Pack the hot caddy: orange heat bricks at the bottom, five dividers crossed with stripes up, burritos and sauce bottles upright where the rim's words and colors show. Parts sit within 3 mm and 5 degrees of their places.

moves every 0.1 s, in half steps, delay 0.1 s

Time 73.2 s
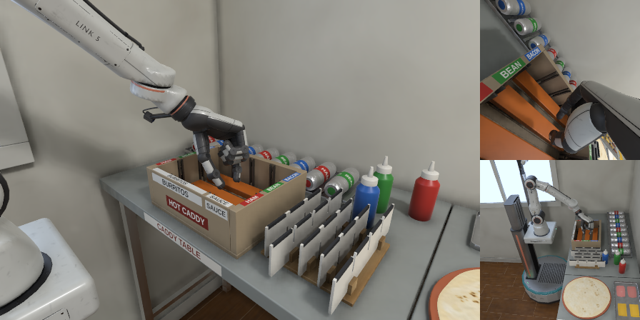C521 R491574406524592471578500563013t521541677i522589679m509561605r486557594l470555584e394457336

R540458467510536507500t500505500
R542466468511538506500t500501499i500497499
R540470467510538504500t500506498i500494498m500500497r500500498l500501498
R540474467511536503500t500502500i499500500m499500500r499500500l501500500
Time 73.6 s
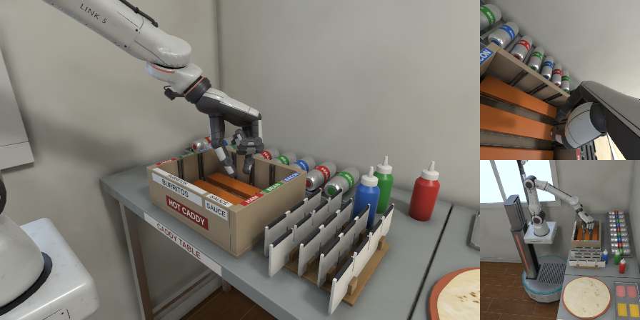C521 R499565399512596475592500540004t521547677i523583678m509562605r486557594l470555585e394457335

R539478468513536502500m500500501r500500501
R537480467511536500500r500500501
R537482467511536500500i500501500
R537484467511536500500
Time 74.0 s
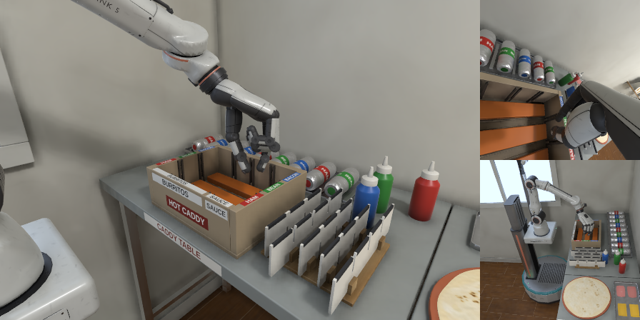C521 R507561393503598482599499514002t521549677i522583678m509562606r486557594l470555585e396457337

R537488467513536499500
R536488465511536497500
R534492467510536496500
R533494468510536496500
